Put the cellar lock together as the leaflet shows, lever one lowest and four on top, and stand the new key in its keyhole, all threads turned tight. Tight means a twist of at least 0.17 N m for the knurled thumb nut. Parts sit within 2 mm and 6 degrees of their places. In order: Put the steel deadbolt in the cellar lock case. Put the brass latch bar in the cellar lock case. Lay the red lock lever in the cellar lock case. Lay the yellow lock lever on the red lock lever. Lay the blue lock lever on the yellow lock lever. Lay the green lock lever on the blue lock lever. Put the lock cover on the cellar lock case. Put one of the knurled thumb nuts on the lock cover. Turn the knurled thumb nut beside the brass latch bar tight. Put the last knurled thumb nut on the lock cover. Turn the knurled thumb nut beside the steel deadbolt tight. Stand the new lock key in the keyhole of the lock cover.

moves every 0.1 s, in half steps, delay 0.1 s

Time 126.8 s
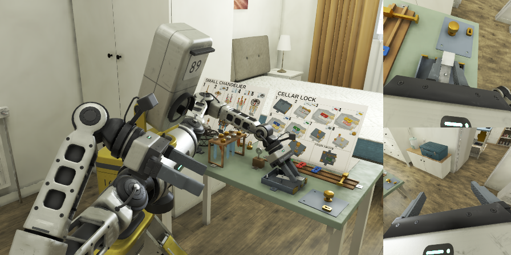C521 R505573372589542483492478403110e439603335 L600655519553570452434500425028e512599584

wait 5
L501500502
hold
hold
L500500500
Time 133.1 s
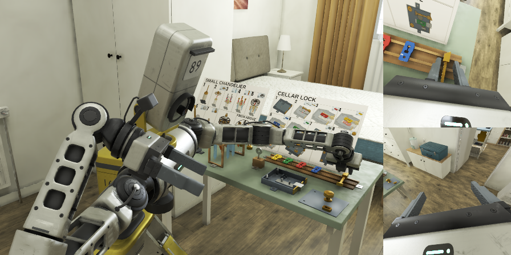C521 R505573372589542483492478403110e439603335 L650653530540575552580500440030e566617538

L499528498500502500500
L500514500
L500504500
hold
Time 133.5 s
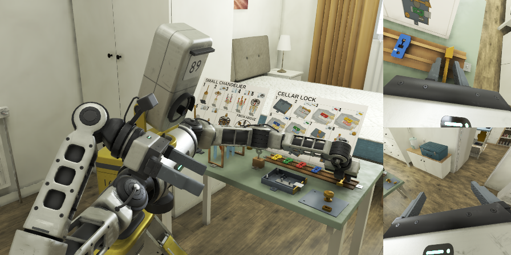C521 R505573372589542483492478403110e439603335 L649660530540575552579500439030e565620538

L500500500500500500470
hold
hold
hold
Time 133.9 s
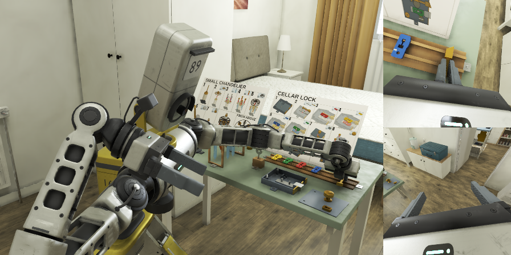C521 R505573372589542483492478403110e439603335 L649660530540575552579500439007e565620538

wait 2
L500478500
L496454501500504500500
L480432499500524500500
L461424499500546500500
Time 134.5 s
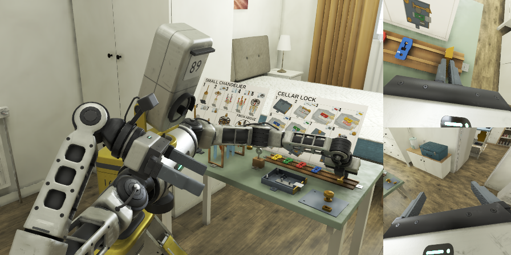C521 R505573372589542483492478403110e439603335 L649655530541575551579500438007e565618539

L450430499500558500500
L444444498500564500500
L440462496500566500500
L438476497500568500500
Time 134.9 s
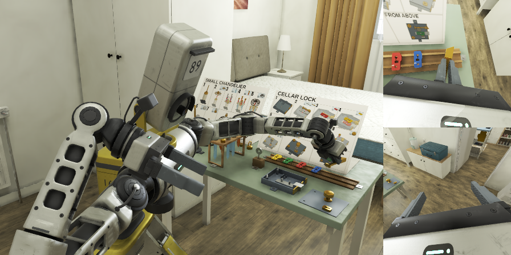C521 R505573372589542483492478403110e439603335 L639640530558575531547500412007e553613559

L438494497500568500500
L436510496500568500500
L436526496499568503500
L434538498499568503500
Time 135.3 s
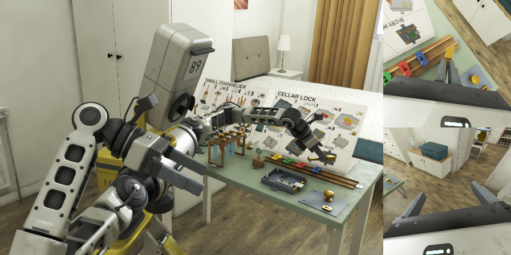C521 R505573372589542483492478403110e439603335 L625638529566575499498500400007e534608576

L434548498498564501500
L438548500499560498500
L449544502499550498500
L459540503499540498500
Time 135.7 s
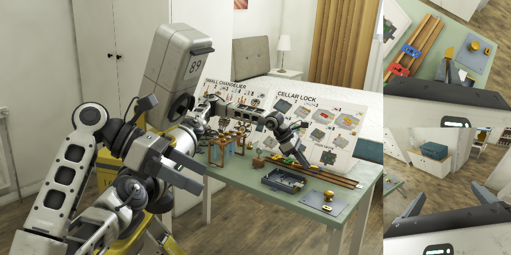C521 R505573372589542483492478403110e439603335 L610648529557575468451500413007e517601583

L475534502500526500500
L487524502500512500500
L496512501
L498504501500502500500
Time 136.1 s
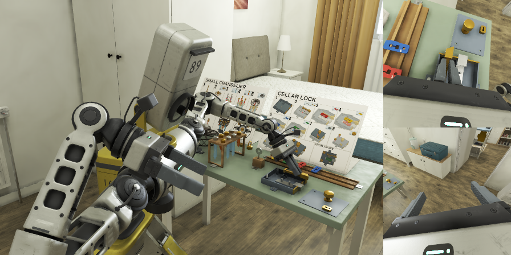C521 R505573372589542483492478403110e439603335 L604655529550575456434500425007e513599583

hold
hold
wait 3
L499500498
L496502498
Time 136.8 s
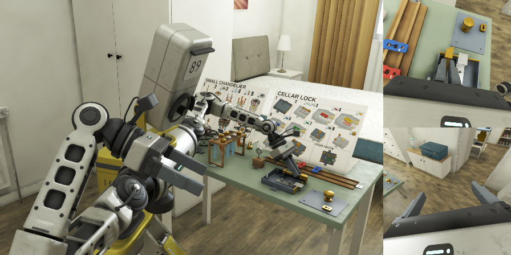C521 R505573372589542483492478403110e439603335 L604656529549575456433500426007e513599583

L496504498
L499506498
L499508498
hold
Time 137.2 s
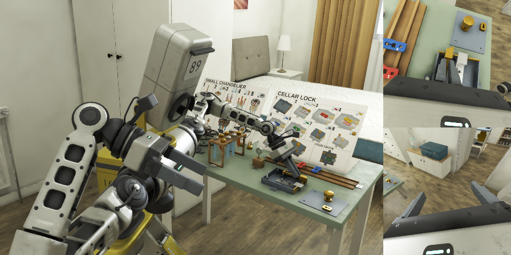C521 R505573372589542483492478403110e439603335 L604657528549575456433500426007e513599583

hold
L499506503
L499508503
L498512501
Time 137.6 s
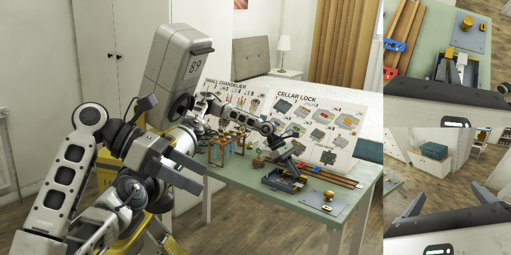C521 R505573372589542483492478403110e439603335 L604657528550574455433500426007e513599583

L498514501
L500516500
L500516500
L500500500500500500500
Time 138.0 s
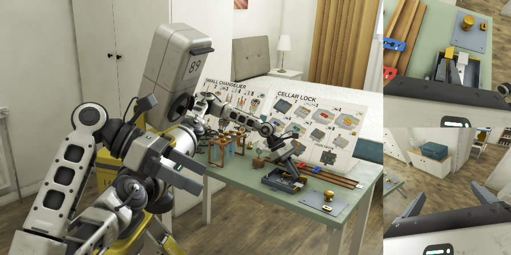C521 R505573372589542483492478403110e439603335 L604658529550574455433500425007e513599583

hold
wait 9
L500504500
L500508500502502503500
L498514501
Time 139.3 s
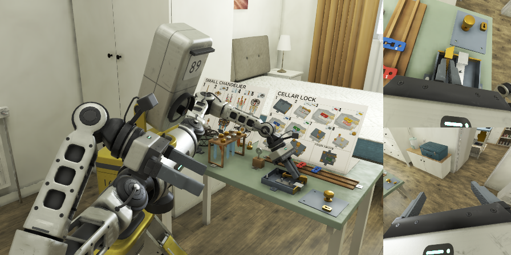C521 R505573372589542483492478403110e439603335 L604658529550574455433500425007e513599583

L500514500
L501516502502500503500
L501502502500500500500
hold
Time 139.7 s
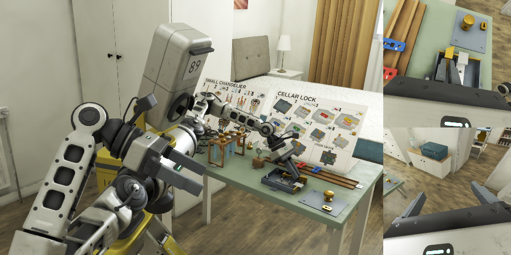C521 R505573372589542483492478403110e439603335 L604658529550574455433500426007e514599583

hold
hold
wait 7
L501492502501500502500
L501484502502498503500
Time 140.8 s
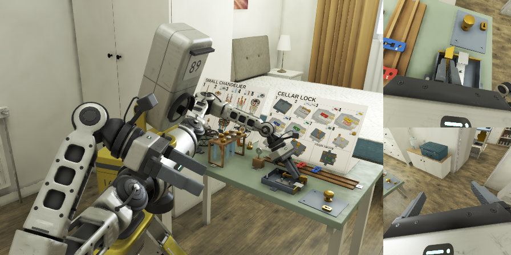C521 R505573372589542483492478403110e439603335 L604658529550574455433500426007e513599583

L501484502
hold
hold
hold
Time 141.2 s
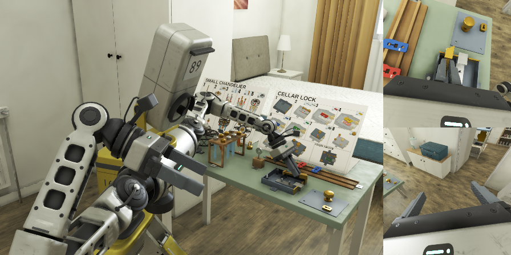C521 R505573372589542483492478403110e439603335 L604656529549575456434500425007e513599583

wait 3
L499502498506502506500
L499504498510502512500
L501504497510500512500
L499504498508500509500
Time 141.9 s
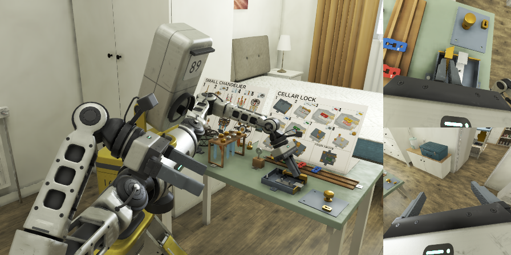C521 R505573372589542483492478403110e439603335 L604656529544580460433500426007e515600583

hold
hold
hold
L500500500
L500504500
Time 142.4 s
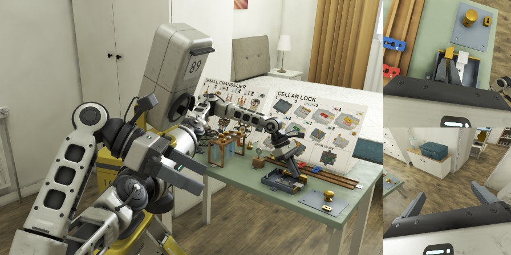C521 R505573372589542483492478403110e439603335 L604657529542582462433500426007e517601582

L499506498
hold
L499506498
L500506500
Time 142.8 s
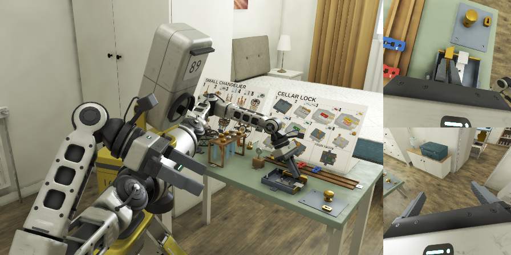C521 R505573372589542483492478403110e439603335 L604657529543582462433500426007e517600582

L501508502
L500512500
L499516498
L499516498
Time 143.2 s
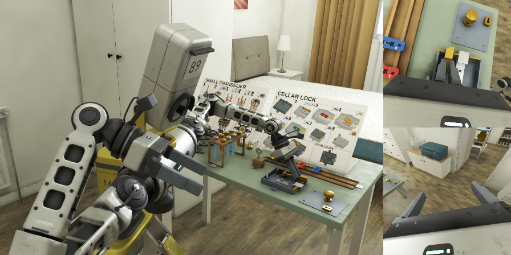C521 R505573372589542483492478403110e439603335 L604658529543582461433500426008e517600582

L500500500500500500500
hold
hold
hold
hold
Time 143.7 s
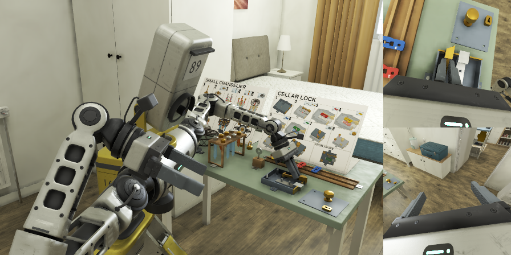C521 R505573372589542483492478403110e439603335 L604658529543582461433500426007e517600582

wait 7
L500502500
L500504500501500502500
L500508500502502503500
L500512500
L500514500
L502516499
L500516500501500502500
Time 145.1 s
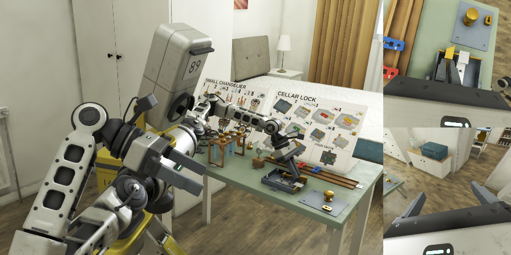C521 R505573372589542483492478403110e439603335 L604658529542582462432500426007e517601582

L501502502500500500500
hold
hold
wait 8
L501492502497500495500
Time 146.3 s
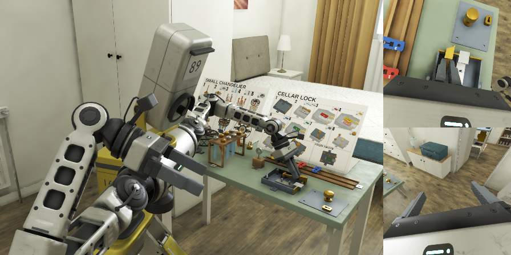C521 R505573372589542483492478403110e439603335 L604658529542582461432500426007e517601582

L501484502492498491500
L500484500491498489500
L500492500491500489500
hold
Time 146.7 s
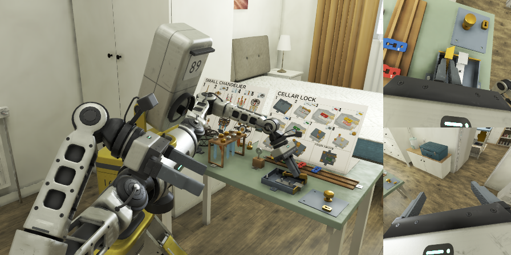C521 R505573372589542483492478403110e439603335 L604656529547578458433500426007e515599583

hold
hold
hold
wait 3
L500502500507500507500
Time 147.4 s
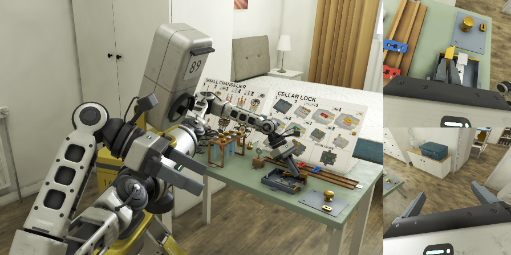C521 R505573372589542483492478403110e439603335 L604656529549576456433500426007e513598583

L499504498513500516500
L499504498516498518500
L499504498518498520500
L499504498514500515500
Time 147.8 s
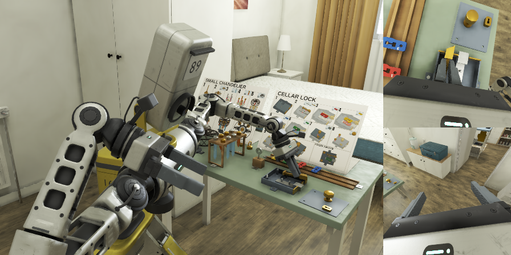C521 R505573372589542483492478403110e439603335 L604657529540585464433500425007e518601582

L500502500508500509500
hold
L500500500
L500500500500500500500
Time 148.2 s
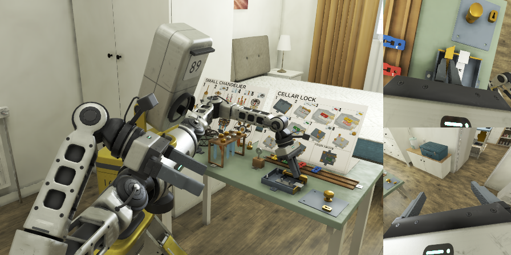C521 R505573372589542483492478403110e439603335 L604657529535589469433500425007e522603581

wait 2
L500502500
L499504498
L499504498
L499506498
